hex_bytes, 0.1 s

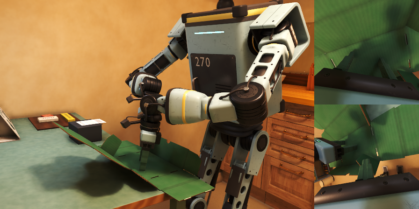R -34 331 1088, -6 85 -52, -50 43 75, 0. L -44 389 947, -17 99 -1, -6 0 100, 71. Base. Camera 1205, 0 19 98, 100 -2 0

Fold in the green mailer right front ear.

79D7BC8358037BF805FFF8008008008008008005B2800800800
